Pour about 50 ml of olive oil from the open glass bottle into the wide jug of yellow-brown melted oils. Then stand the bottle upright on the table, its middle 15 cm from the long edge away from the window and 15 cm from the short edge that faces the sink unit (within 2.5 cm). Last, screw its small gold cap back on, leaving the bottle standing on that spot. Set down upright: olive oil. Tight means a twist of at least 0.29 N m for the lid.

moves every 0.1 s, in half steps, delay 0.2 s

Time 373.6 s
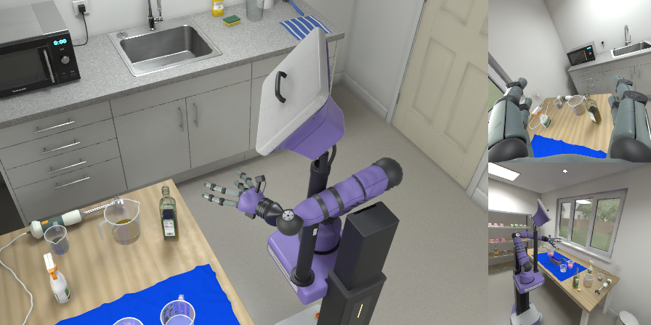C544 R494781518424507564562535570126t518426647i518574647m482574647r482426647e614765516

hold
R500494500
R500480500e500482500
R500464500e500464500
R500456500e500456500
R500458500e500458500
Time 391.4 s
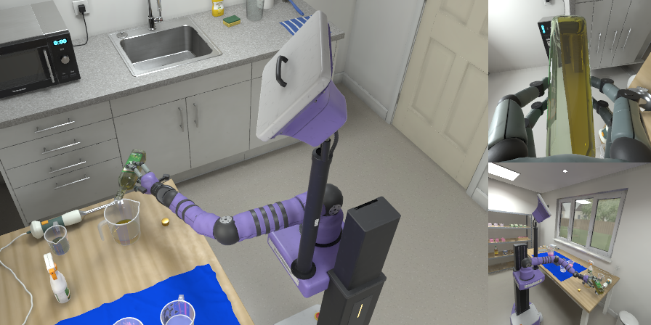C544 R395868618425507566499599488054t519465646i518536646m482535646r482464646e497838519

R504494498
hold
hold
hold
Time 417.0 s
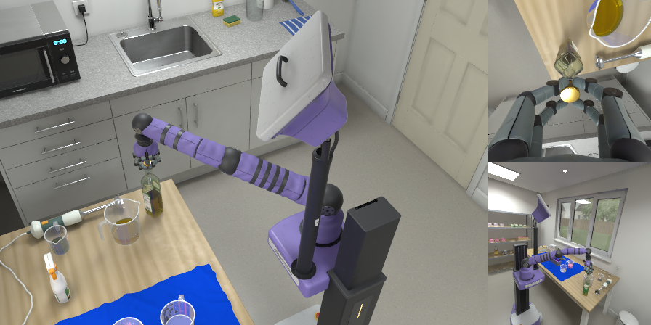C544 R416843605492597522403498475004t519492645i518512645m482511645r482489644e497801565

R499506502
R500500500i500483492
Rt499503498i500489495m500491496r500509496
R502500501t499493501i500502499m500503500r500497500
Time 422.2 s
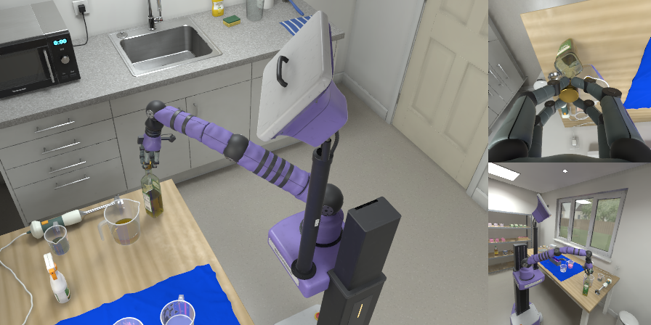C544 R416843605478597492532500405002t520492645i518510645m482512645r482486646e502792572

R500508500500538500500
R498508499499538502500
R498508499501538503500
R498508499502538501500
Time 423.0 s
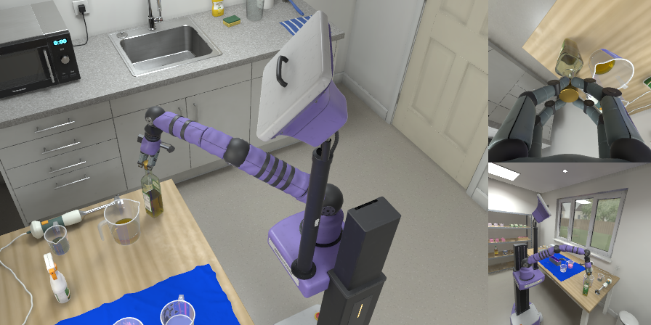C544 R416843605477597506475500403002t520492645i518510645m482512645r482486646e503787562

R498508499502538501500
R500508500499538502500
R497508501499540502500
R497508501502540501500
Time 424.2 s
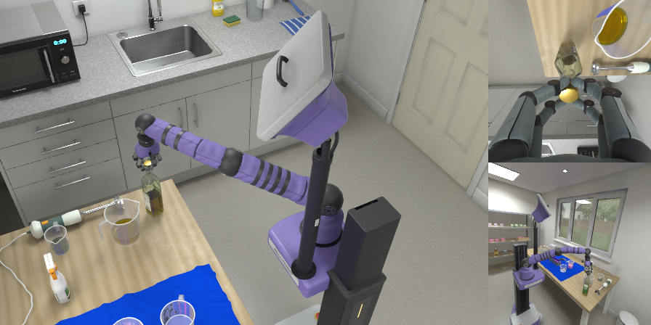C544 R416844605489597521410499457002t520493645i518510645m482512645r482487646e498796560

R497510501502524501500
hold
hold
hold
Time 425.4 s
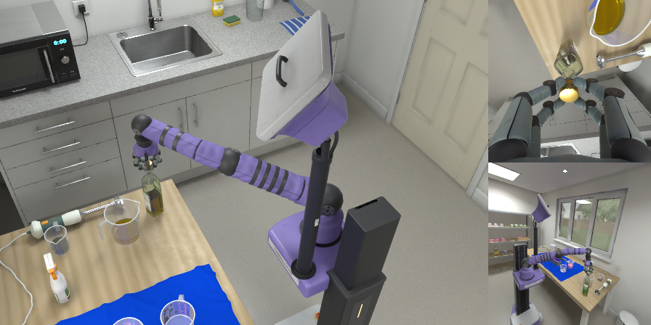C544 R416843605494597523403499477017t519483646i518516646m482517646r482482646e497802565

Rt499500500i500501500m500501500r500499500
R502498501500498500500t500502500
R501496503490488501500m500498500
R501496503482478502500i500499500
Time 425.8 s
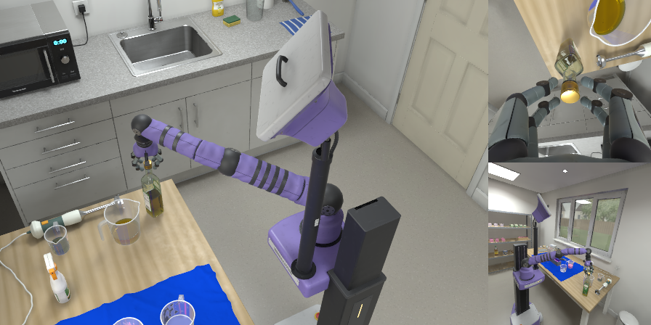C544 R416844605493597524403499476033t518476647i518525646m482525647r482476647e497801565

R502498508478474504500
R503496502478468504500
R501498503490446501500
R501500503504422498500
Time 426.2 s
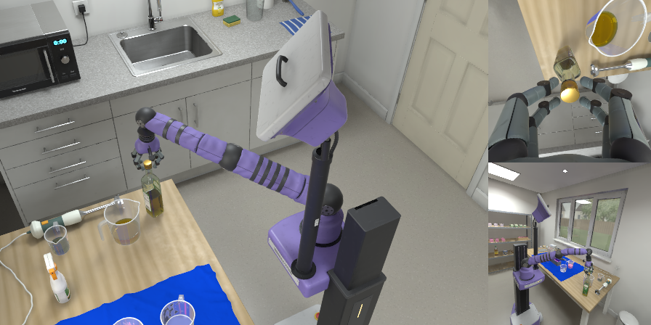C544 R416843605489599509408493461031t518476647i518524646m482524647r482476646e498800570

R501502498511412498500
R501498498512412496500
R500498500512412496500
R501502503512412496500
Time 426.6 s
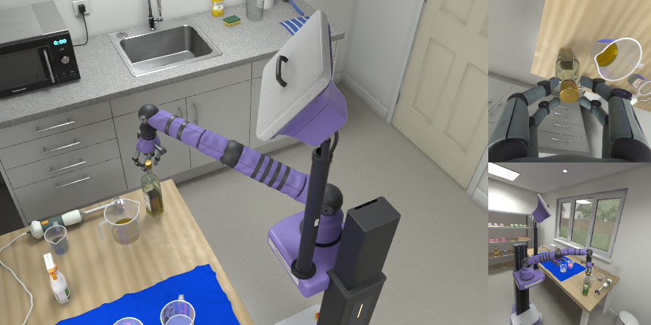C544 R416843605487599504446496416031t518476647i518524646m482524647r482476646e499799572

R499498497512410496500
R501498498509414497500e499508502
R501502503502438501500
R500498500492462504500
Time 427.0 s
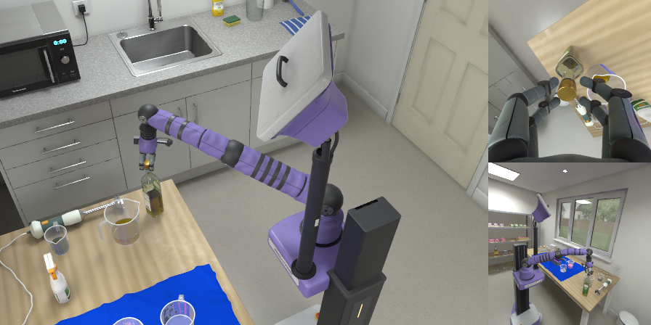C544 R416843605487599504511505401031t518476647i518524646m482524647r482476646e499799574

R502498504489472505500
R503500507489476505500
R502498501493486503500
R500498500
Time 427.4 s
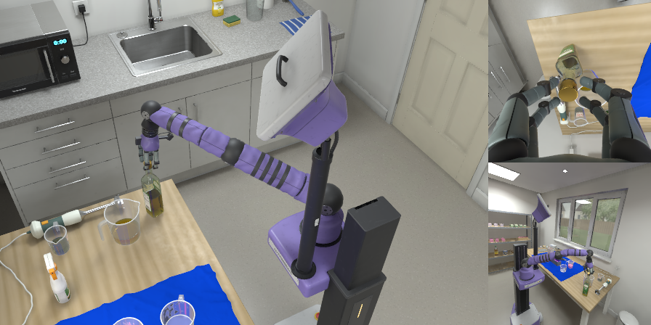C544 R416843606484599495541502409031t518476647i518524646m482524647r482476646e500800576

hold
R500500500499500502500
R501500498
R501498498500500500500
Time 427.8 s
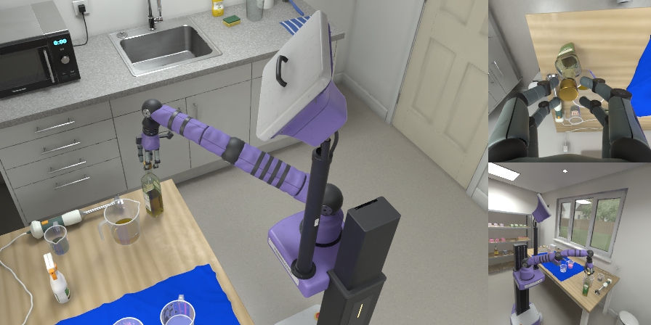C544 R416843606484598492544500410031t518476647i518524646m482524647r482476646e500801579

hold
hold
R501500503
R499500504t500503500i500498500m500497500r500502500
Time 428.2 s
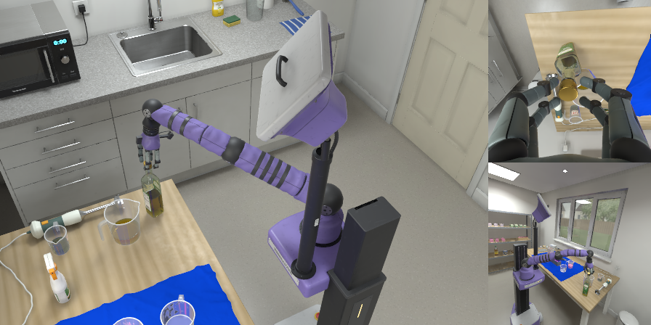C544 R416843606483598492544500410031t518476647i518524646m482524647r482476646e500800578

R499500504t500505500i500496500m500495500r500505500
Rt500505500i500496500m500495500
Rt500505500i500496500m500495500r500505500
Rt500505500i500496500m500495500r500505500
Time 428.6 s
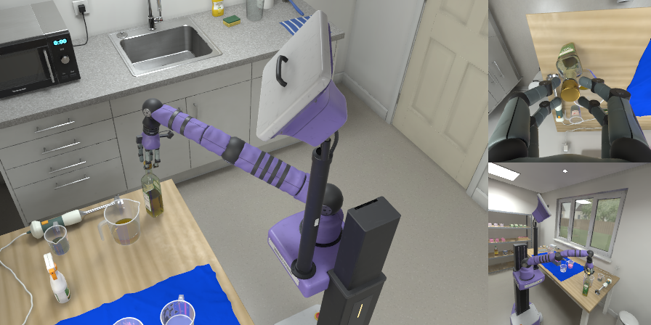C544 R416843607483598492544500410025t518480647i518521646m482520647r482479646e500802580

Rt500505500i500496500m500495500r500505500
Rt500505500i500496500m500498500r500505500
Rt500505500i500496500m500501500r500501500
Rt500505500i500496500m500501500
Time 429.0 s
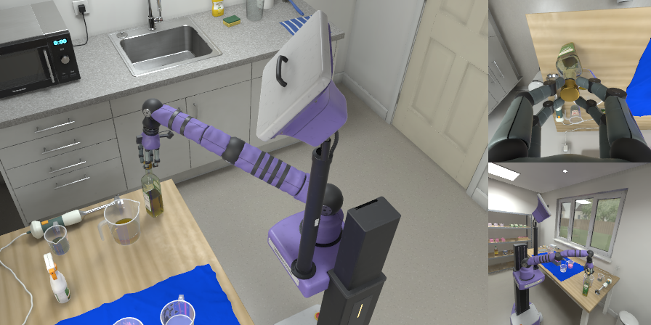C544 R416843606483598492544500410015t518486647i518517646m482516647r482484647e500802580

Rt500499500i500496501r500499500
Rt500499500i500495501
Ri500495500
Rt500502499i500497499m500497499r500502499
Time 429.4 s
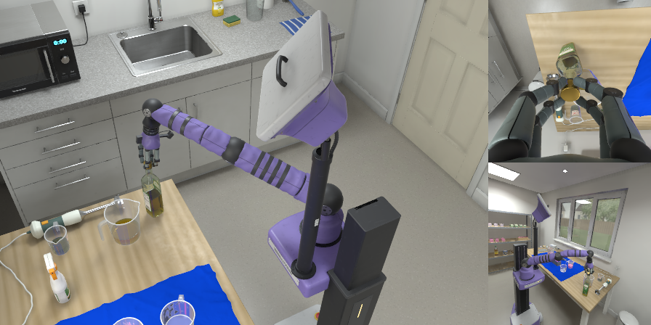C544 R416843607483598492544500410009t519488647i518513647m482518647r482484647e500802580

Rt500508497i500491495m500489496r500511496
Rt500513494i500483491m500482492r500518492
Rt500513494i500482491m500481492r500519492
Rt500510495i500484492m500484493r500517493
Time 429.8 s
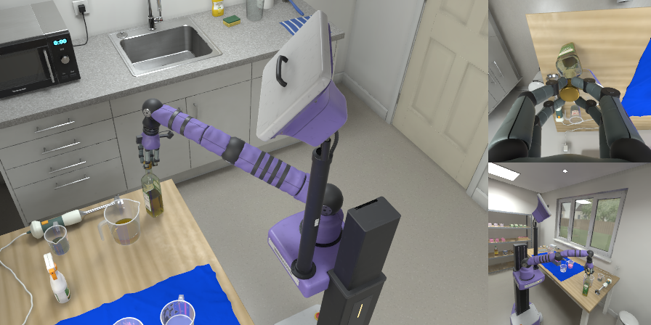C544 R416843606483598492544500410003t519491646i518510646m482515646r482485646e500802580

R500502500502502501500t499508496
R500506500502504501500m500486494
R500512500500506500500i500485493
R498516503498510499500t499508496i500484492m500485493r500518492
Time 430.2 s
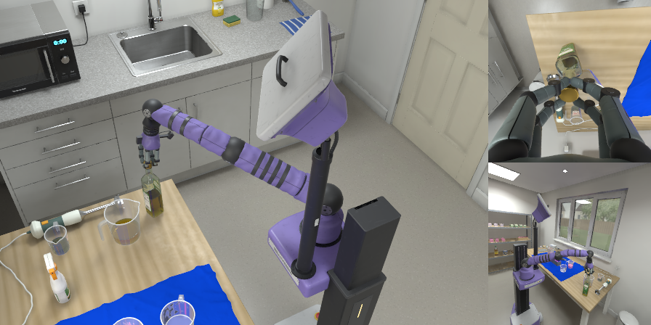C544 R416843606483598493544501410000t519494644i518509645m482513645r482485646e500800578

R496520502498514499500t499510495i500482491m500482492r500520491
R497522501500518500500t499511495i500480490m500480491r500523490
R497526501500522500500i500479489m500479490r500523489
R496528502498526499500
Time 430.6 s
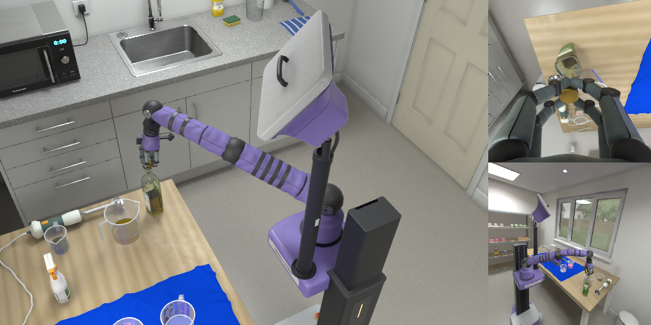C544 R416844606483598494536500407000t519495644i518508645m482512645r482486646e500799576

R496528502498532499500t499511495
R498528503500536500500
R498528503501538498500
R498526503499538497500
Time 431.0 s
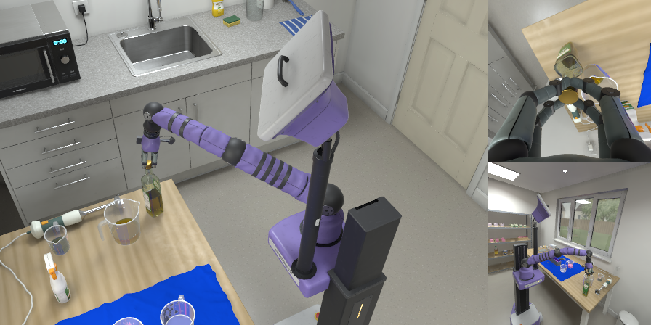C544 R416844606481598497515500401000t520495644i518508644m482511644r482485645e500795571

R497524501498538499500
R499524502498538499500
R499524502498538499500
R499524502498538499500
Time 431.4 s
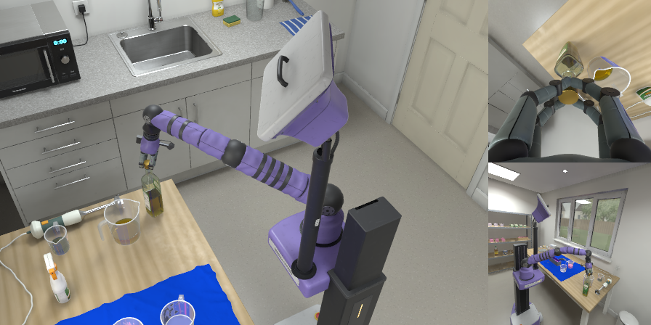C544 R416845606481598503487500401000t520496643i518507644m482511644r482486645e500793567

R499524502499540497500
R501524503499540497500
R499524502498538499500
R499524502498534499500
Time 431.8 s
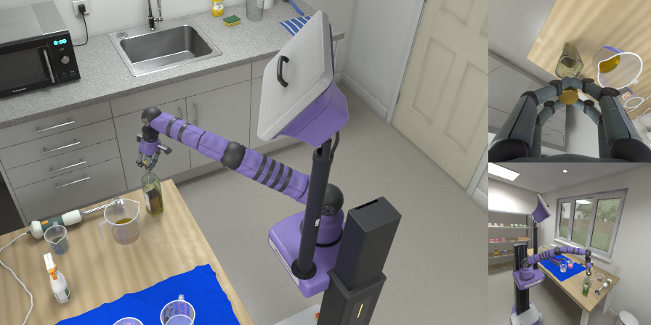C544 R416845606483598508459500409000t520496643i518507644m482511644r482486645e500793564

R499524502499522497500
Re492516494
hold
hold
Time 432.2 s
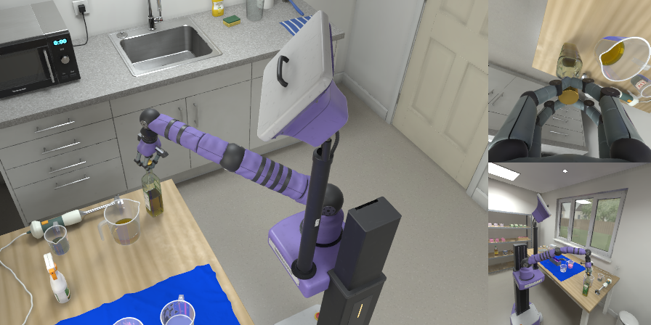C544 R416845606484598511442500418000t520496643i518507644m482511644r482486645e499794563

R499526504498512499500
R498526503498524499500
R499528502499530497500
R499528502499530497500
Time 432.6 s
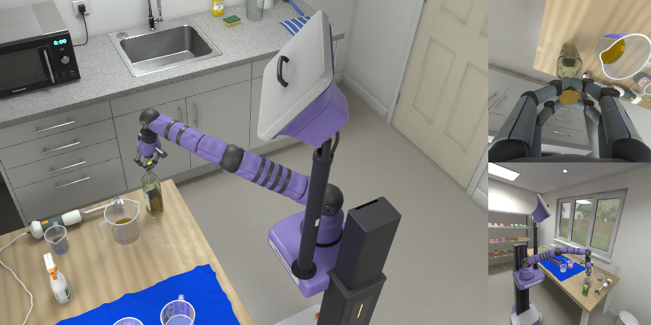C544 R416845606485598512437499422000t520496643i518507644m482511644r482486645e499795563

R499528502499530497500
R499528504498530499500
R498528503498532499500
R499528502499532497500
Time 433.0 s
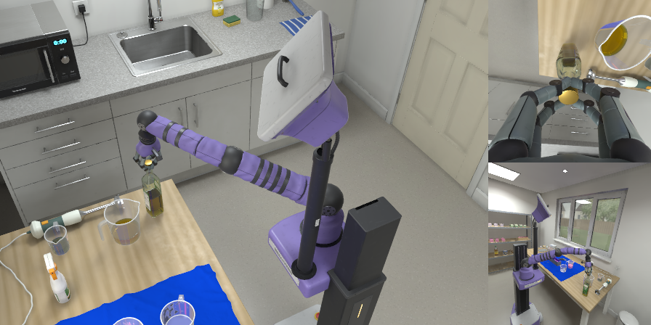C544 R416845606488598515422500438000t520496643i518507644m482511644r482486645e498798563

R498528503498530499500
R498528503498528499500
R499528502498518499500
hold
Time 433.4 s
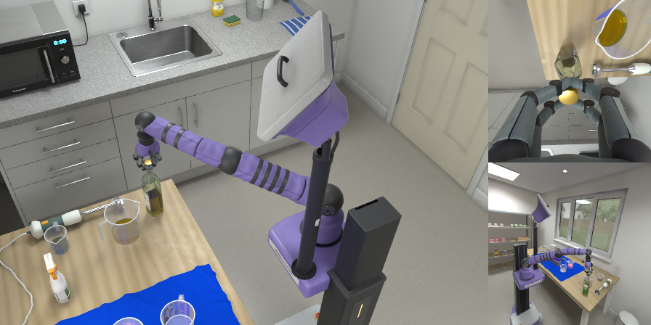C544 R416845606490598517410499457000t520496643i518507644m482511644r482486645e497800565

hold
hold
R498528503500514500500
R498530503500526500500
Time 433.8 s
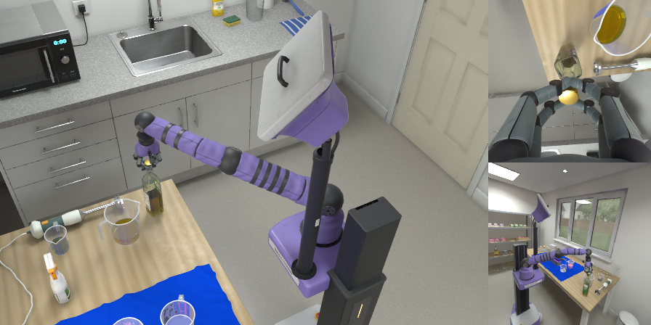C544 R416845606491598517408498462000t520496643i518507644m482511644r482487645e497801566

R498530503499530502500
R497530505499532502500
R499530502499532502500i500480491m500481492
R498530503498530503500
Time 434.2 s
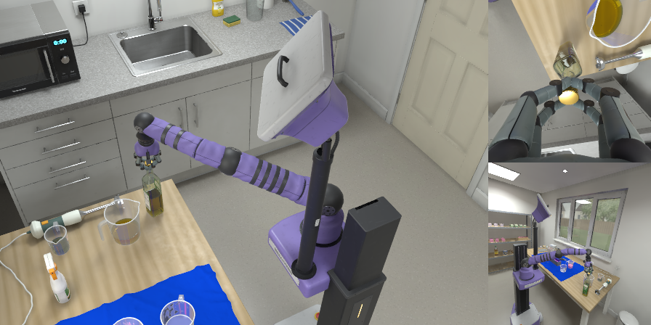C544 R416845606492598519402496479000t520496643i518507644m482511644r482487645e497801566

R498530503499530504500
R498530503499528502500
R498530503500518500500t498509496i500480490m500480491r500522491
hold
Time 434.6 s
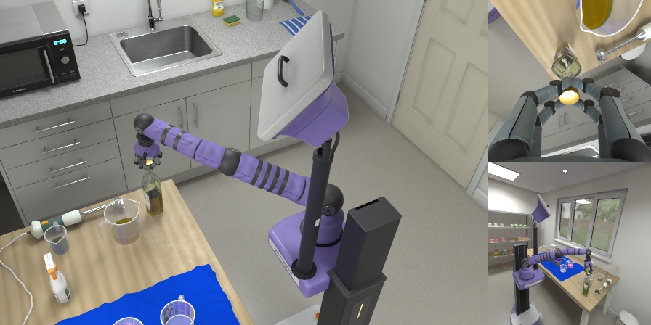C544 R416845606492598520400492498000t520497643i518507644m482512644r482487644e497801565

hold
hold
hold
hold
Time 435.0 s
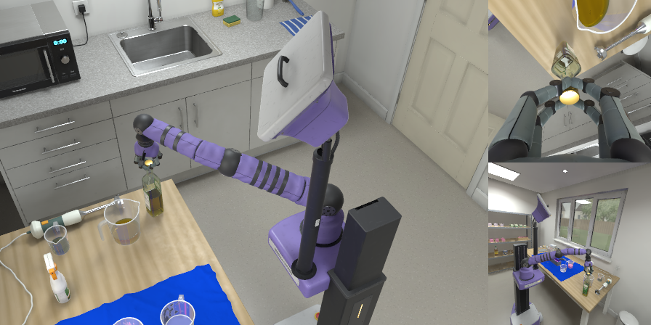C544 R416845606492597521401491506000t520497643i518508644m482512645r482487645e497801564

R499512502
R499498502t499508496m500481491r500521491
R501498503t499502498i500488494m500487494r500514494
Rt499490502i500503500m500501500r500501499
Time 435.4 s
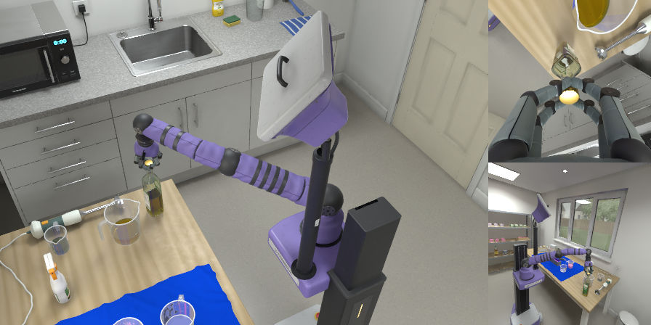C544 R416845606493598521401492506000t520496643i518508644m482512645r482487645e497802565

R500498500t499481503i500514502m500511502r500491501
Rt499480504i500517502m500513502r500490501
Rt498483502i500517501m500512501r500489501
Rt499495501i500511501m500508501r500495501
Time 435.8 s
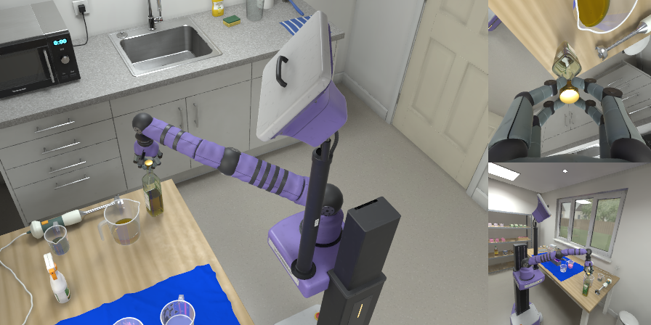C544 R416844606494598521400492506014t520484645i518514646m482517646r482483646e497802567

Rt499500500i500502500m500502500
Rt500503500i500498500m500499500r500501500
hold
Rm500498500
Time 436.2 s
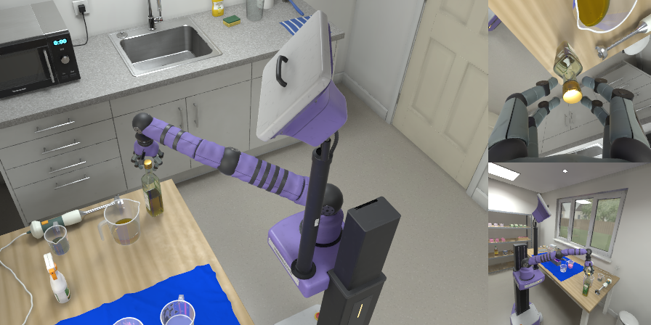C544 R416844606494598521400492506036t518475647i518527647m482526647r482475647e497802567

hold
hold
R499494502492488502500
R498490503482476505500
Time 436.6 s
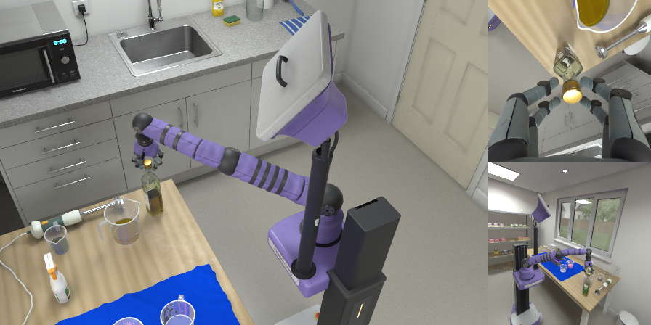C544 R416844606494598521400492506032t518476647i518524646m482524647r482476647e497802567

R499492504481472507500
R501496503484468506500
R498498499494448501500
R501500503505426496500
